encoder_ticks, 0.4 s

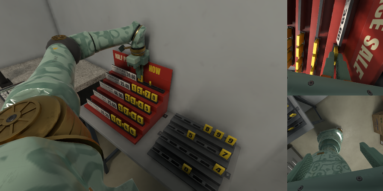R joints 135 41 -80 117 -97 133 -144, 313 -153 427, 0 0 -100, 0 -100 0, 110. L joints 109 80 -101 75 -121 103 -109, 454 602 190, 9 3 -100, 95 30 9, 7. Torso joints 324. Base. Head 56 38. Camera 119 72 552, 44 65 -62, 83 -56 0
3580,2511,1138,3382,949,3558,412,110,3286,2954,896,2903,669,3219,804,7,324,0,0,2048,2686,2484

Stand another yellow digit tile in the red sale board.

3580,2511,1138,3382,949,3558,411,110,3281,2955,896,2907,669,3209,812,22,324,0,0,2048,2685,2484
